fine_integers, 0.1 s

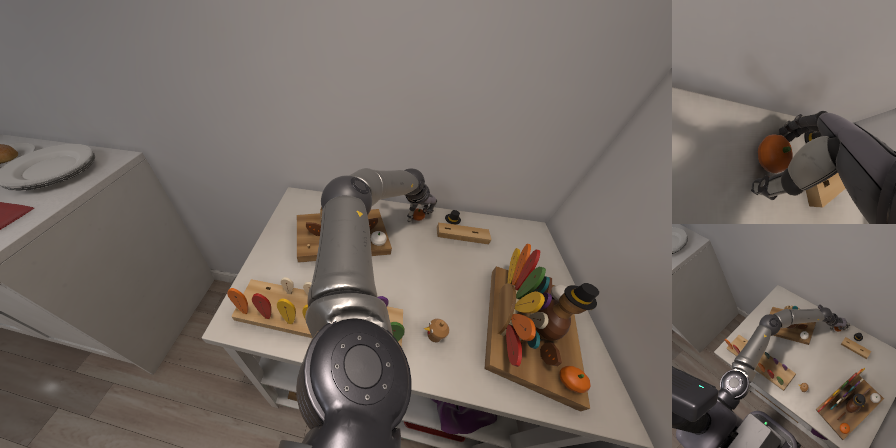R -64 -755 868, 0 0 -100, -71 -71 0, 64, tips 13 1 104, 20 77 105, 6 77 105, -9 33 56. Base. Head -78 45. Camera 66 -83 1455, 15 -69 -71, -98 -21 0
-6447,-75488,86820,-29016,12018,-22,6366,1264,87,10435,2031,7748,10528,570,7679,10484,-866,3341,5578,0,0,0,-13572,7849

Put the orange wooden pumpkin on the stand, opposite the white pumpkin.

-6435,-75478,86829,-29014,12009,-21,5483,1264,637,10435,2031,7298,10528,570,7229,10484,-867,3340,5588,-13,13,-1,-13565,7850
